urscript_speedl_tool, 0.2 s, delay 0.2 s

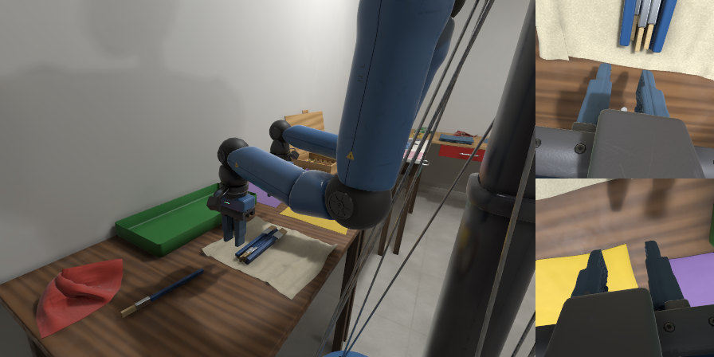R 47 369 923, -1 100 0, -84 -1 54, 40. L -71 380 636, 0 100 0, 83 0 -56, 28. Base. Camera 456, 1 32 95, 100 -4 0

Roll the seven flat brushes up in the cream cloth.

speedl(in_tool([0.000, 0.000, 0.000, 0.00, 0.00, 0.00]), a=5) # right
rq_move(147) # right
speedl(in_tool([-0.181, -0.041, 0.011, -0.01, 0.01, 0.12]), a=5) # left
rq_move(180) # left
set_base([0.000, 0.000, 0.00])
